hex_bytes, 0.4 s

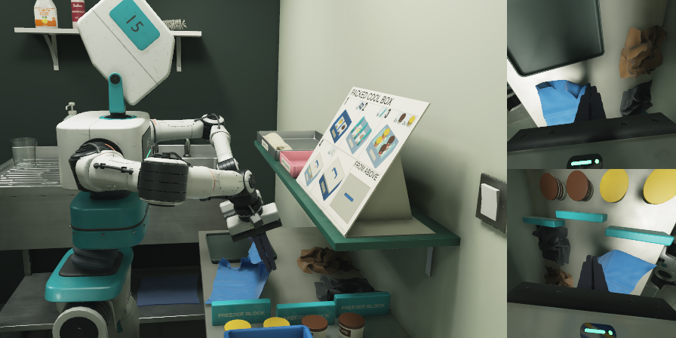R 53 544 1162, 32 92 22, -94 34 -5, 2. L 21 592 1398, 36 93 -13, 93 -34 13, 3. Base. Camera 673, 0 24 97, 100 -1 0

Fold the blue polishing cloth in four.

8297D086B8498357FDFFF7EF8388557B88307FFFFF800800800
